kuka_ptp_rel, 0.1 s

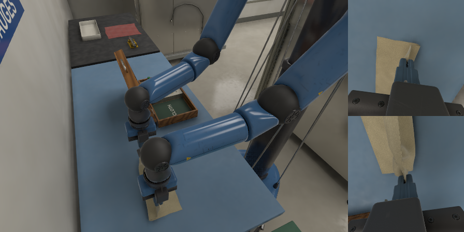R joints -17 31 59 -1 -88 -65, 607 -62 99, 5 -1 -100, 99 -14 5, 2. L joints -7 34 54 0 -85 90, 641 144 101, 6 -1 -100, 99 -13 6, 2. Torso joints 803. Base. Camera 716 393 691, -34 -64 -69, -88 48 -1

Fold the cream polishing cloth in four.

R: PTP_REL {A1 0.22, A2 1.12, A3 -2.23, A4 -0.99, A5 3.57, A6 -0.69}
R: GRIP(1.1)
L: PTP_REL {A1 -0.15, A2 0.35, A3 -1.36, A4 -0.36, A5 4.47, A6 0.77}
L: GRIP(0.8)
